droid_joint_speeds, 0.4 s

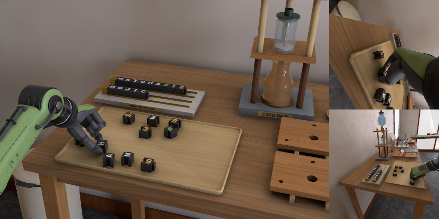R joints -15 6 128 -66 -38, 418 -215 21, 28 -46 -84, 85 52 0, 14, tips 15 25 124, 15 66 125, 7 44 69, -10 41 61. Torso joints 682. Base. Camera -245 -778 596, 76 44 -49, 50 -87 0

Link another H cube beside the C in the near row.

[-0.05, -0.01, 0.00, 0.12, -0.13, 0.81, -0.001, -0.021, 0.003, -0.001, 0.019, 0.003, 0.000, 0.000, 0.000, 0.000, 0.000, 0.000, 0.000, 0.000, 0.000, 0.000]
